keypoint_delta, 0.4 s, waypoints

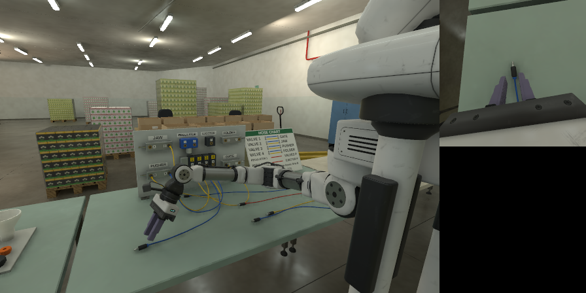R -229 430 607, -44 82 -36, -60 2 80, 25. Base. Camera 475, 0 21 98, 100 -1 0

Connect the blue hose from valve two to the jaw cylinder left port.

R497502497497498500498498500 B500500500
